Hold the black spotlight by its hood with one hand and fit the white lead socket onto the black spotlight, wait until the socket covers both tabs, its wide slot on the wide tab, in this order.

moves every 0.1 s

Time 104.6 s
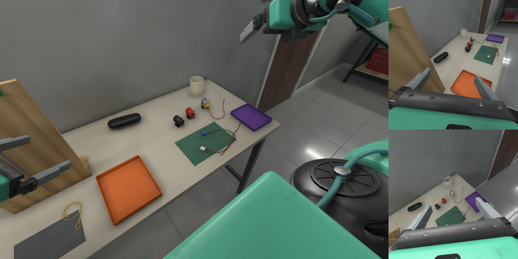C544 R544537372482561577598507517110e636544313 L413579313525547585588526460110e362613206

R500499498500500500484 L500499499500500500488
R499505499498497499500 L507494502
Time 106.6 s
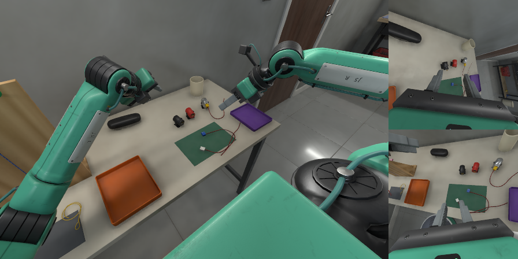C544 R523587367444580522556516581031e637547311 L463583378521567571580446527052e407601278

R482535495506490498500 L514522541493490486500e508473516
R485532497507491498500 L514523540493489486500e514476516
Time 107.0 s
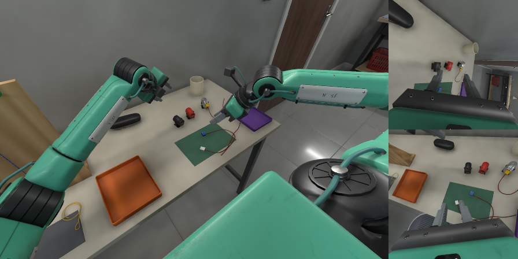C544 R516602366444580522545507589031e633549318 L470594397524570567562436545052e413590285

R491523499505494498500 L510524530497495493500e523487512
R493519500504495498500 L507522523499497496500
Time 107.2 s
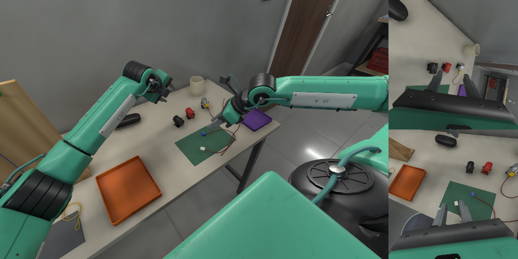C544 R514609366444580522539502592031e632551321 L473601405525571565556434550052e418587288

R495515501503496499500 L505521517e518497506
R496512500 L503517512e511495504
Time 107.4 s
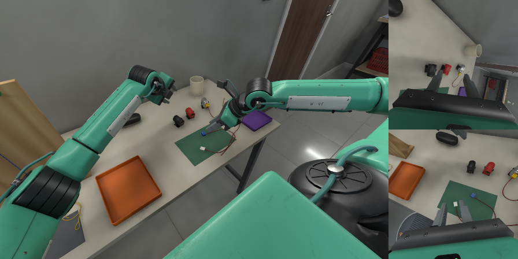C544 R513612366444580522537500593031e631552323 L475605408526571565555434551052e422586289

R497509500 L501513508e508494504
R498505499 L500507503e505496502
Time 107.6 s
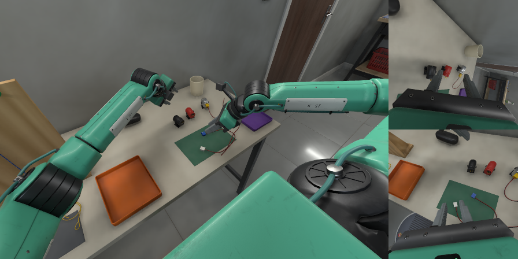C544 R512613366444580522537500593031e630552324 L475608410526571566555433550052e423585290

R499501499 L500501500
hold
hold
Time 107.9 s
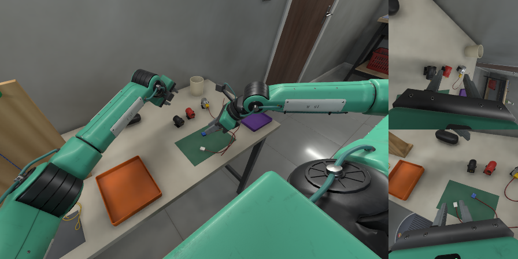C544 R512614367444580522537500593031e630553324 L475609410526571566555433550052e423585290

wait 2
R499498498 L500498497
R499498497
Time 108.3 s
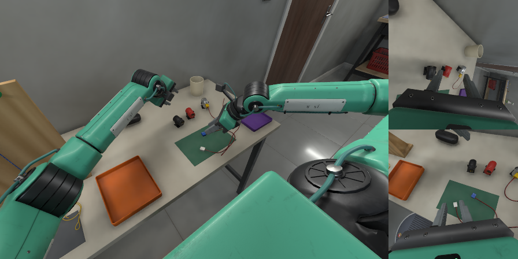C544 R512614366444580522537500593031e630553324 L475608410526571566555433550052e423585290

L499498498
hold
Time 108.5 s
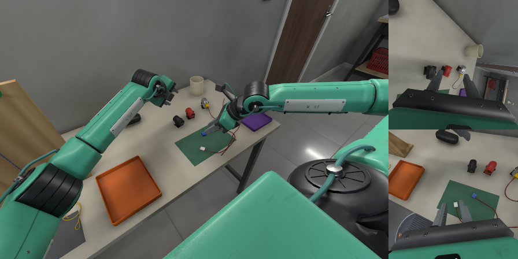C544 R512614366444580522537500593031e630553324 L475608410526571566555433550052e423585290

hold
hold
R500501499e499505501 L500501498e503502501
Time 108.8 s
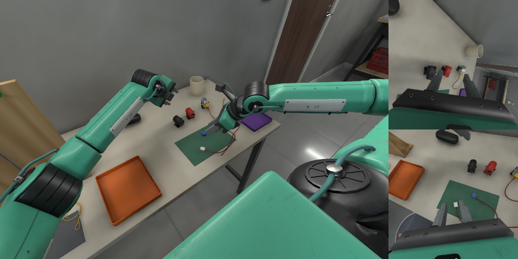C544 R512614366444580522537500593031e630553324 L475608410526571566555433550052e423585290

R500507499e499511501 L500507498e503508501
R500515499e499517501 L500516498e503515501
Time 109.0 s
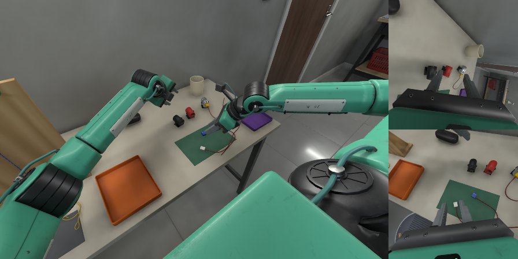C544 R512614366444580522537500593031e630554325 L475608410526571566555433550052e423586290

R500522499e498519502 L500522499e503519500
R499521499e499519502 L500521499e503519501
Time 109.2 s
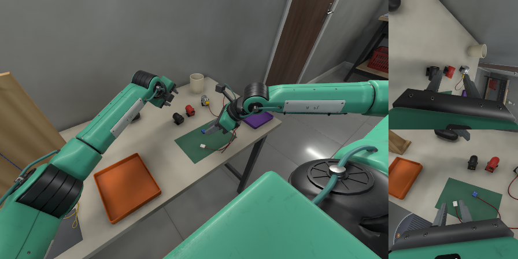C544 R512615366444580522537500593031e630553325 L475610410526571566555433550052e423586290

R499519498e499520502 L500518498e502519501
R500518498e499521501 L500517498e502519501
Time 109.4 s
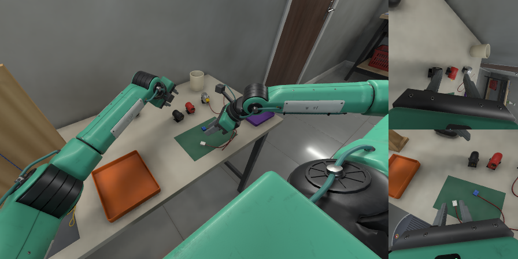C544 R512616366444580522537500593031e630553325 L475610410526571566555433550052e423586290

R500519499e499522501 L499519498e503520501
R500518499e499520501 L500518499e503518501
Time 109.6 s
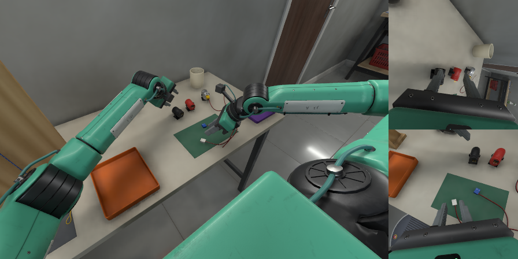C544 R512615366444580522537500593031e630554325 L475610410526571566555433550052e423587290

R500515499e500520501 L500515499e503517502
R500509498e500517500 L500508498e502513502
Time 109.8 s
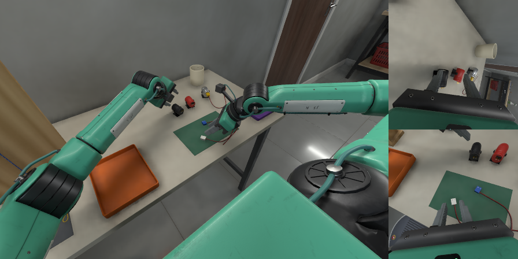C544 R512615366444580522537500593031e630553325 L475609410526571566555433550052e423585290

hold
hold
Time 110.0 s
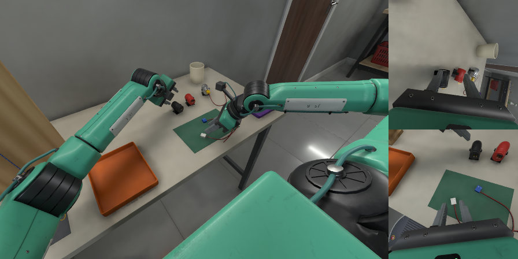C544 R512613366444580522537500593031e630553324 L475607410526571566555433550052e423585290

hold
hold
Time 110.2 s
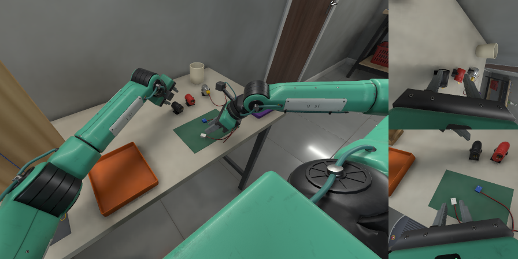C544 R512613366444580522537500593031e630553324 L475608410526571566555433550052e423585290

hold
R496504500500499500500 L500506498499499501497
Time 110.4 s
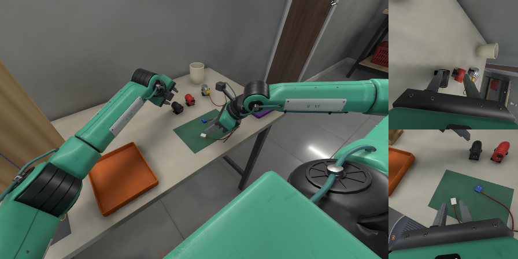C544 R512614366444580522537500593031e630553324 L475608410526571566555433550052e423585290

R492508501500498499500 L500513497498498501495
R492511502500498499500 L500517498498498501500
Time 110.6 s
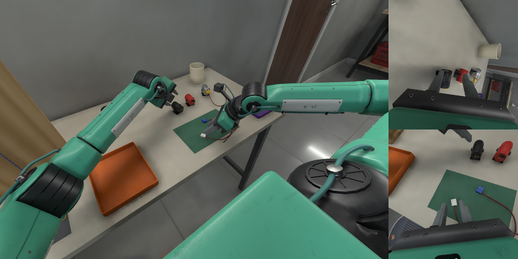C544 R510615367444580521536500593031e628554327 L475611410524572565555435552047e423585290

R493511502501498500500 L500516499499499502500
R495510500 L502513500
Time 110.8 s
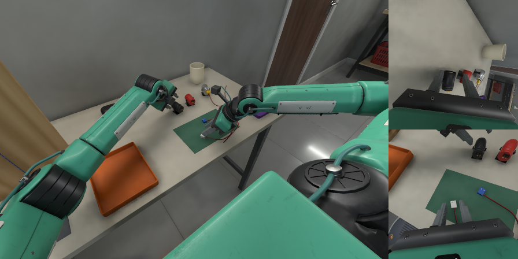C544 R508618367444580521534500594031e627556328 L475615410523573564555436553047e425587290

R497508499 L502510502
R499506500 L501507503500499500500
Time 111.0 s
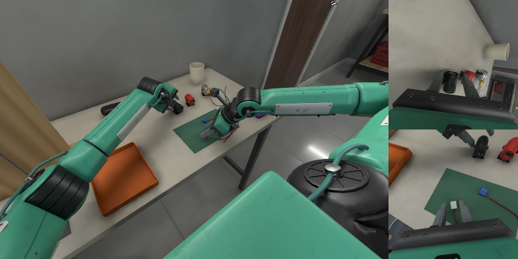C544 R508620367444580521534500594031e627557329 L476617411522573564556436553047e426587290

R500505499 L501505502500499500497
R500503499 L501502500500500500500
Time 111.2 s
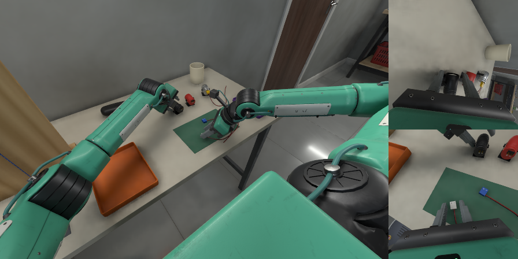C544 R508622368443580521534500594031e626557330 L476619411522573564555436554047e427587290

hold
L499498499
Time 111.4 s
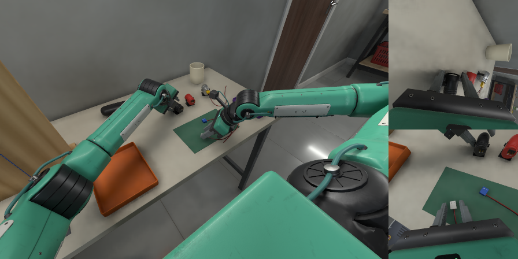C544 R508622368443580521534500594031e626557330 L476619412522573564555436554044e428587290

hold
hold
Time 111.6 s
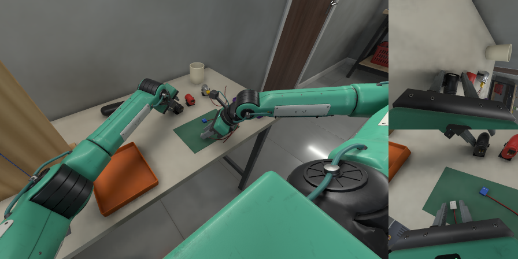C544 R508622368443580521534500594031e626557330 L476619412522573564555436554044e428587290

hold
R500502498500500500497 L500499499500500500460
R500504498500500500493 L500499500500500500460
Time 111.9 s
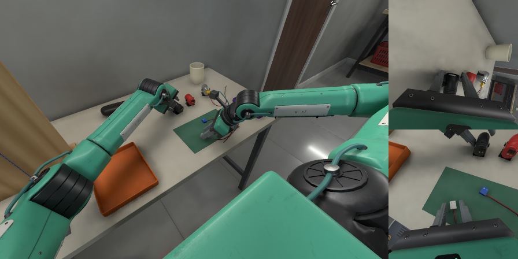C544 R508623368443580521534500594028e626557330 L476619412522573564555436554036e428587290

R500504499 L500499500500500500464
R500503499 L500499499
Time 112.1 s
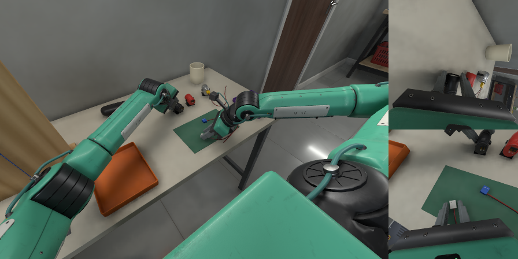C544 R508624368444580521534500594024e626557330 L476619412522574564555436554034e429586291

hold
hold
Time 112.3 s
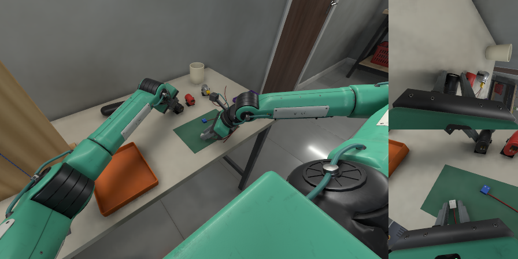C544 R508624367443580521534500594024e626557330 L476619412522574564555436554034e429586291

R499499499500500500477
hold
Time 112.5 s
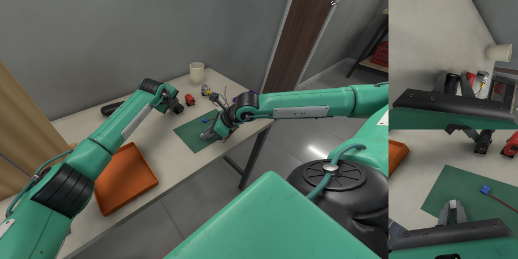C544 R508624368443580521534500594016e626557330 L476619412522573564555436554034e429587291

hold
hold
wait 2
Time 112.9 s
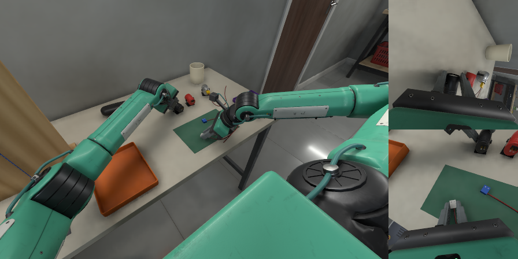C544 R508624368443580520534500594016e626557330 L476619412522573564555436554034e429587291

R498487502500503500500
R496474507500507500500
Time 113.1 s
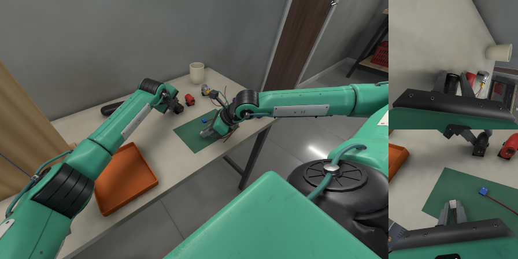C544 R507621369444580522537500593016e626557330 L476619412522574564555436554034e428587291

R491471517501511500500
R485474527501514501500
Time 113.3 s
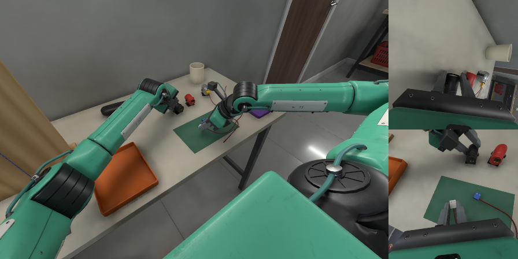C544 R505615374446579528545500589016e625558332 L476619412522574564555436554034e428587291

R481483535500515501500
R481492536500515501500
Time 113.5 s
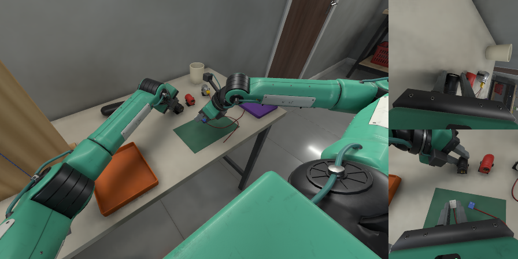C544 R501612382449579533555501583016e620562337 L476619412522574564555436554034e429587291

R481499533501514501500
R483503529502512500500
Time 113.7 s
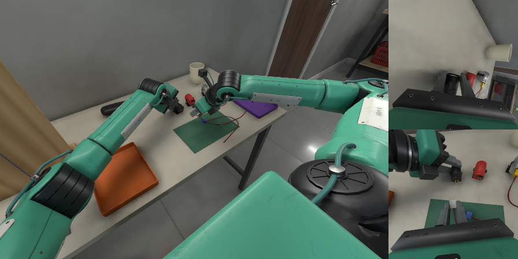C544 R497612389452579539564501577016e615566342 L476619412522574564555436554034e429586291

R485506523501511500500
R487508518501509500500e480510515
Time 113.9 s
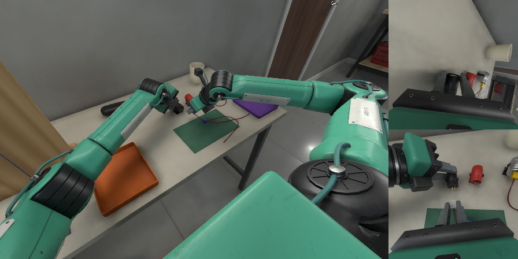C544 R494614394455579542569501572016e610570346 L476619412522574564555436554034e429587290

R489509513501505500500
R491507510
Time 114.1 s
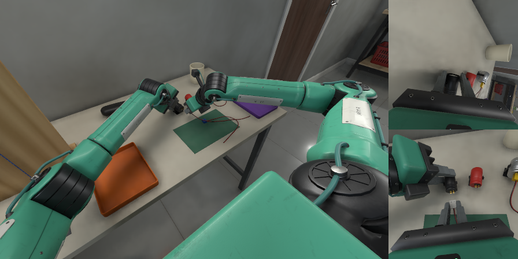C544 R491616397457578544571500570016e607571349 L476619412522573564555436554034e429587290

R494506506500501500500
R496503503
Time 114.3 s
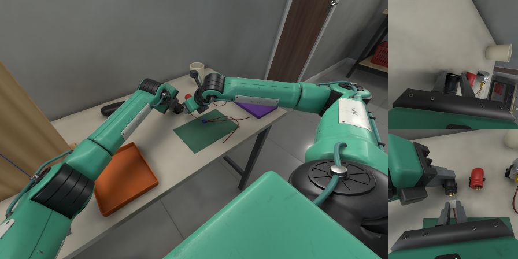C544 R490618398457579544572500570016e605572350 L476619412522574564555436554034e429587290

hold
R499499499
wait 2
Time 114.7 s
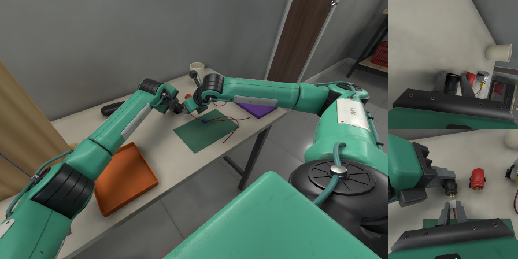C544 R490618398457579544572500570016e604573350 L476619412522574564555436554034e429587290

R500499499
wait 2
R499499499
R498499500
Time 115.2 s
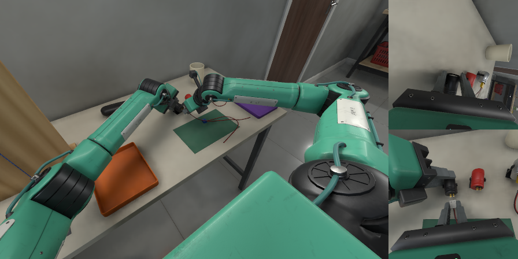C544 R490618398457579544572500570016e604573350 L476619412522574564555436554034e429587290

R498499501
R498499502
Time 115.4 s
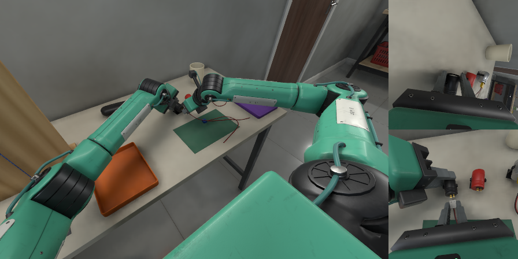C544 R489618399457579544572500570016e604573351 L476619412522574564555436554034e429587290

R497499502
R497499502
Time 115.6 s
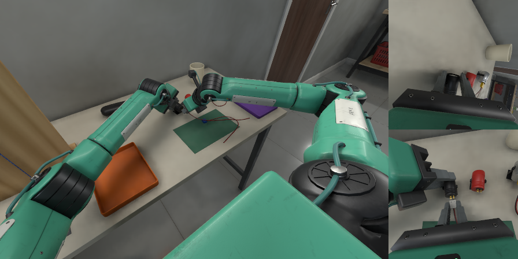C544 R489618400457579544572500570016e603574351 L476619412522574564555437554034e429587290

R497499501
R497499501
